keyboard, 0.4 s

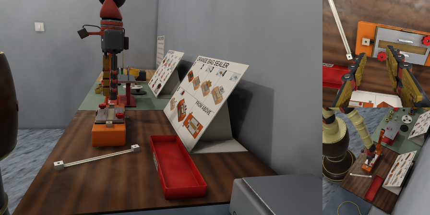R -146 150 677, -1 100 -1, -37 1 93, 40. Base. Camera 312, 1 28 96, 100 -5 0

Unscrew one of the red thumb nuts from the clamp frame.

> d6 f3 w18
